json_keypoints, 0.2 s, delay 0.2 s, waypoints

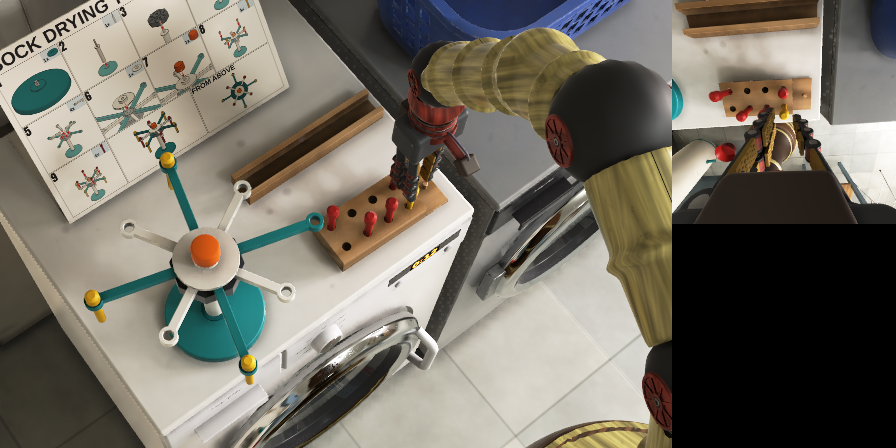R 537 -314 134, 0 0 -100, -26 -96 0, 28. Base. Camera 253 343 1496, 22 -35 -91, -78 -62 5
{"arm": {"points": [537.1, -314.1, 253.9, 543.0, -290.7, 133.9, 530.3, -337.5, 133.9]}, "base": [0.0, 0.0, 0.000]}

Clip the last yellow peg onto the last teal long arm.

{"arm": {"points": [537.1, -314.6, 232.8, 542.2, -290.7, 112.8, 529.7, -337.5, 112.7]}, "base": [-0.8, 0.0, 0.000]}
